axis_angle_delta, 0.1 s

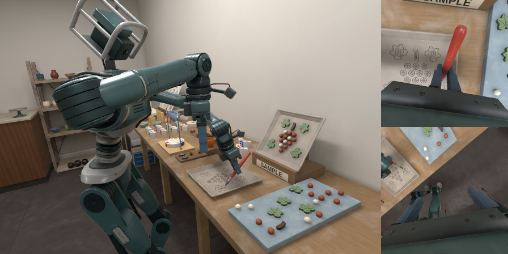R 364 -314 312, 0 0 -100, 0 -100 0, 110. L 510 -51 74, 33 9 -94, 27 -96 0, 13. Base. Camera 348 -926 528, -2 96 -27, 100 0 -8

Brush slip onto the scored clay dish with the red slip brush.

right position: 0.0 0.0 0.0
left position: 2.8 1.8 0.8; rotation: 0.08 0.96 -0.26 0.1; gripper: 0.0
base: 0.0 0.0 0.0
